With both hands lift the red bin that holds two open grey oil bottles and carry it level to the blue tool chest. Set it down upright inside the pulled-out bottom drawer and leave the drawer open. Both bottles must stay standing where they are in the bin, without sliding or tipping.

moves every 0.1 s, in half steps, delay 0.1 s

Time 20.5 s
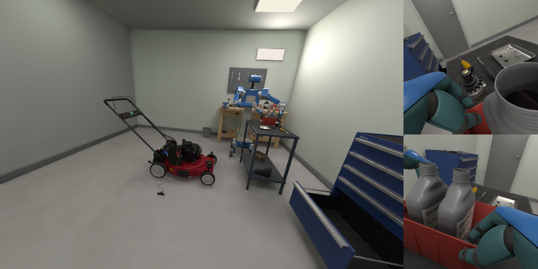C518 R741578764555584495492500400001t515540625i521556626m504556625e644542834 L779578726466594503508500600000t515458624i522447626m506447625e837531823

R499488502t504530484i498477489m501485494 L499486504501502498500
R499486504t505534481i498476487m501485492 L499482504
R498478506m501486493 L499476504
R498468506 L499466504
R498460506 L498456506
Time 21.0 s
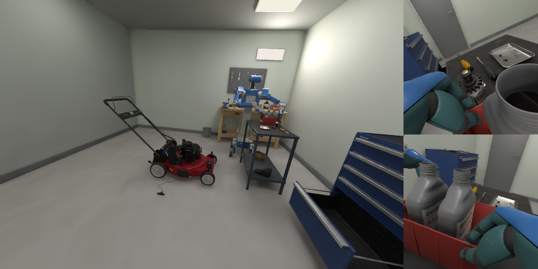C518 R741577763554584496492500400000t515541624i520552625m504553625e643542834 L779577726466594504509499600000t515459624i521448626m506447625e838530823

R496452507t506534481 L498452506
R496446507 L498442506
R496440507 L498434506
R496434507 L498428506
R494422506e497462478 L498420506
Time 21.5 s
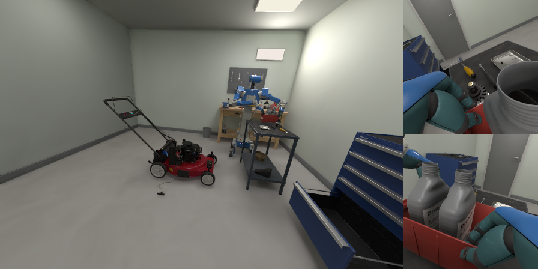C518 R741566763555584495492500400000t514541624i520552625m502553625e643538832 L779566726466594504509499600000t515459624i521448626m506447625e839526822

R486418512500498500500e487458481 L490414511
R470418520e473462491 L476414522498498499500
R450430530500496500500e456470507 L457426536498496499500
R431444539500494500500e439476520 L439442545500494500500
R419456543500494500500e428482533 L428456552500494500500
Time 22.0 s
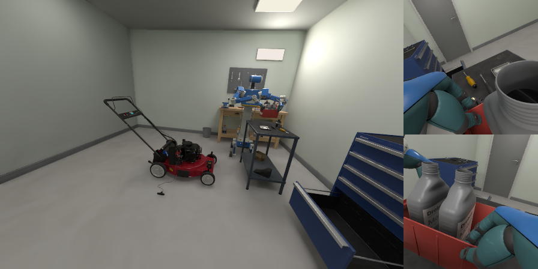C518 R734549767555584497494500400000t514541624i520552625m502553626e637530830 L773549730466594502506500600000t515459624i521448626m506447625e841518820

R416464544500494500500e428482540 L428462554500494500500
R417466542500494500500e429480544 L428462554500494500500
R419464543500492500500e430478549 L430462553500494500500t506464480m499512494
R421464544500492500500e433474552 L428462552499494502500
R421464544500494500500e435470557 L430462553500494500500
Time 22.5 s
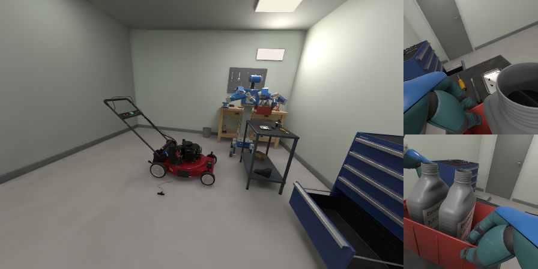C518 R711541778555584500500500400000t514541624i520552625m502553625e614524844 L752541744466594500500500600000t515459624i521448626m508448625e836518815

R419464543500494500500e435468563 L430462555500496500500
R421464544500494500500e441466565 L430462555500496500500
R421464544500494500500e446466569 L430464555500494500500
R421464542500494500500e451464573 L430462553500494500500
R428466540500494500500e458462571 L436464549500496500500
